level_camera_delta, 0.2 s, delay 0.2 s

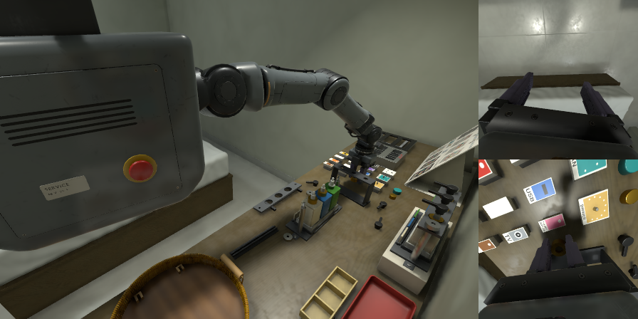R 502 575 817, 1 100 0, 55 0 -83, 30. L -486 503 785, 0 100 0, -88 0 -48, 94. Base. Camera 1423, -1 51 86, 100 1 0

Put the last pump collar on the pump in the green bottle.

R488437493499486501470 L500500500 B500500500
